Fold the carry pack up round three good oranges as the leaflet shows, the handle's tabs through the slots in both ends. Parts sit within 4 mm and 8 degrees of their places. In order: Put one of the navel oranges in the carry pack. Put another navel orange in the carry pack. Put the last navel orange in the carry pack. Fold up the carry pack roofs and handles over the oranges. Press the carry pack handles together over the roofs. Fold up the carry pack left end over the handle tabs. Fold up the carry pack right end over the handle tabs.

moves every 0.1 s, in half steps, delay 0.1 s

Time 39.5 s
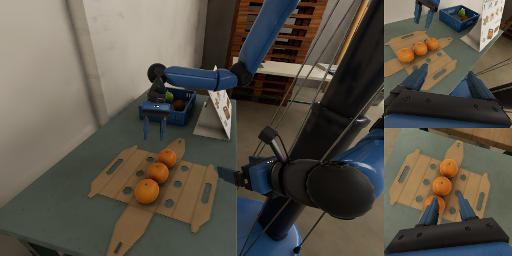C532 R469591375508577437403492478035e544542425 L538583337464558573590500544094e628549336

R434440488463488475500
R448452492465490483500
R470470495476496491500
hold
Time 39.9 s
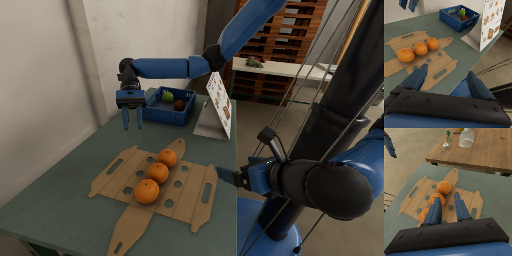C532 R457580373523558421404500472032e522529426 L538583337464558573590500544094e628549336

R502498500
hold
hold
hold
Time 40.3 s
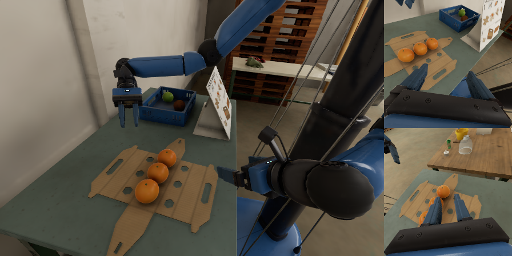C532 R458580374522557421404499473032e522529426 L539583337464558573590500544094e628549336

B501501499
B506507496
B514515490
B521522485
